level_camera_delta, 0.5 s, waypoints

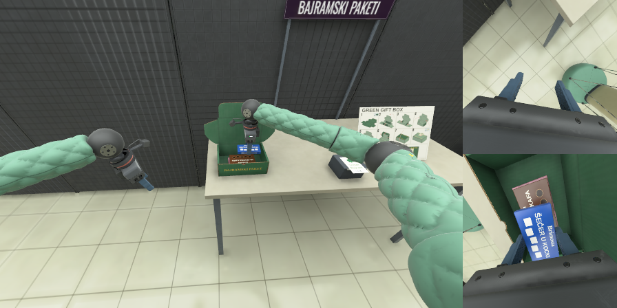R 88 523 699, 0 100 0, -1 0 100, 59. L -321 492 444, 21 96 16, 62 0 -79, 65. Base. Camera 643, 0 63 78, 100 0 0

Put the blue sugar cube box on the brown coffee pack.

R469500500500493500495 L501500500 B500500500
